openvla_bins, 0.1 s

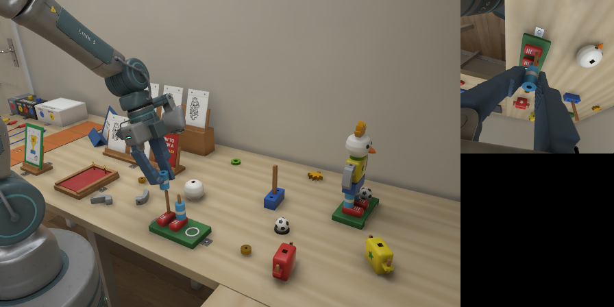R -155 56 897, 32 92 24, 54 -38 75, 23. Camera 1329, -3 -90 -43

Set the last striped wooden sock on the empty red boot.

129 129 128 128 128 128 40
